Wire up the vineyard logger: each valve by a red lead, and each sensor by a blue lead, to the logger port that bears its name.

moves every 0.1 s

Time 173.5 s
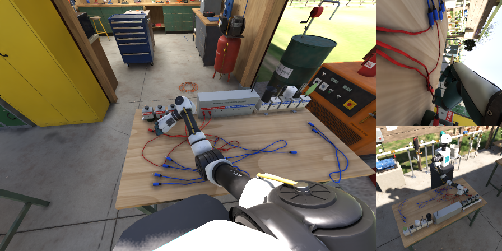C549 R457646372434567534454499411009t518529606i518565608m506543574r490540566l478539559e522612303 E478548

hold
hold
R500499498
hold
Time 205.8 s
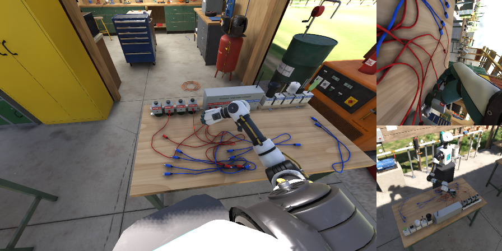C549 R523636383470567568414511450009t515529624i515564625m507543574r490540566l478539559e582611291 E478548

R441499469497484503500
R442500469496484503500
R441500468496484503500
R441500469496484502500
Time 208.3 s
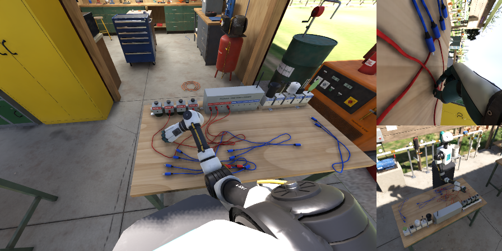C549 R469654364442570543441500419005t515532624i515561626m507543574r490540566l478539559e531623290 E478548

Rt500504500i501495500
Rt500504500i501494500
Rt500501500i500497499
Rt501506498i501492497m500500499r500500499
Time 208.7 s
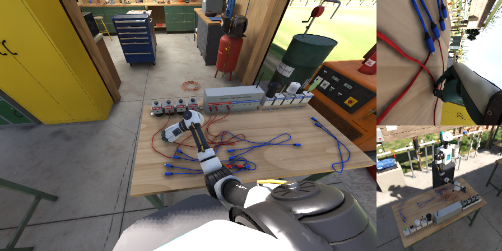C549 R469654364442570542441500419003t515533625i516559626m506544574r490540566l478539559e531623290 E478548

Rt501512496i502487495m500500497r500500497l501500497
hold
Rt502513496i503486495m500500497r500500497
Rt502514495i503485494m500500497r500500497l501500498
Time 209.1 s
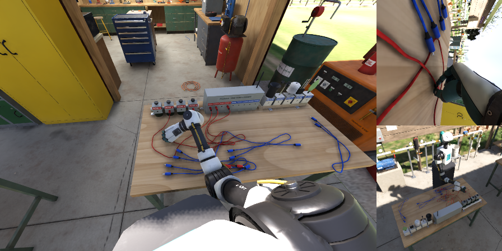C549 R469654364442570543441500419001t515535624i516558626m507544571r490540562l479539556e531623290 E478548

R500498499t502515495i503484494m500500497l501501498
R500497499t502516495i502483494m500500497r500500497l500500498
R500493499m500500497l500500498
R499488499t502511497i502488496m500500497r500501497l500500498
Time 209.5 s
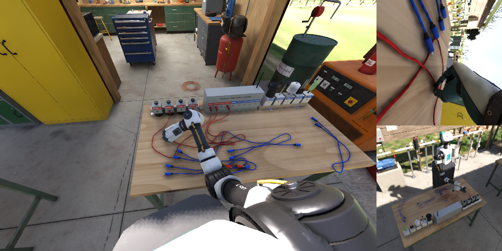C549 R469653364442570542441500419001t515535624i516558626m507544567r490540559l479540554e531623290 E478548

R499478500501501500500t501507498i501493498m500500497l500501498
R501471502501505500500m500500497
R503470506500514500500m500501498r499501499l500501499
R506475509500524500500
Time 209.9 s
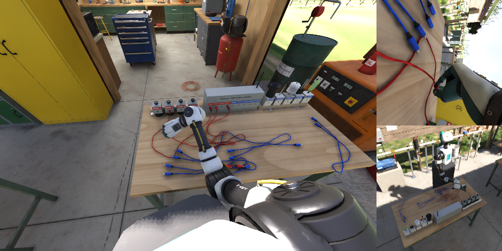C549 R470643366448570549432500427002t515534624i516558626m507545564r490541557l478541552e531624289 E478548

R506481510500531501500
R506484511500533501500
R510488516500534500500t501509497i502490497r500501499
R516492523501532500500t501511497i502489496m500500499
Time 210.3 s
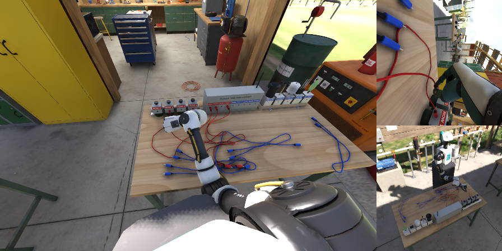C549 R474638373472570566408500462002t515534624i516558626m507545564r490542557l478541552e528627281 E478548

R526498535501527499500t501513496i502487495l500501499
R533502545501520499500t501514495i502486494r500501499
R534503551500513499500t501513496i502488496
R527504549500507500500t501515495i502487495
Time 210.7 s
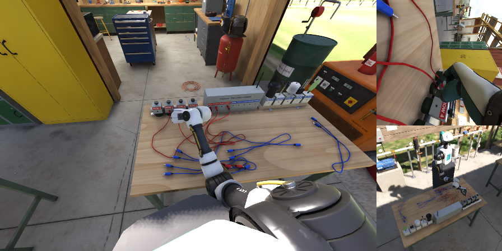C549 R487639390490570571401500486002t515534624i516558626m507545563r490543556l478542551e532625286 E478548

R517502540t502516495i503485495
R510501530t502517494i503484494
R504499516t502516494
Rt502511497i501488496
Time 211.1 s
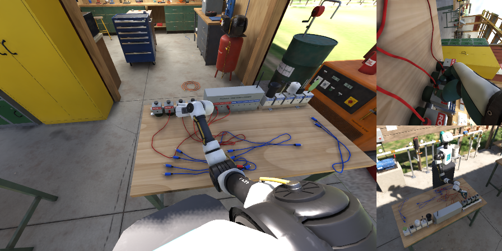C549 R490640400491570571401500487001t515535624i517558626m507545563r490543556l478542551e535620296 E478548

Rt501507498i500492497
R500499498
Rm500500501r500500501l501499501
Ri501493498
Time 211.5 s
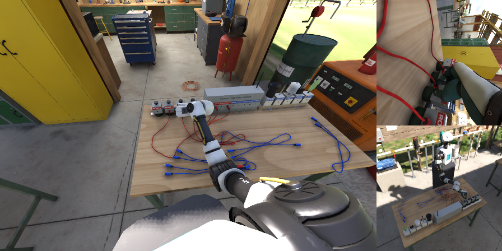C549 R490640400491570571401500487002t515534624i516558626m507545563r490543556l478542551e535620296 E478548

hold
hold
R499499498
hold
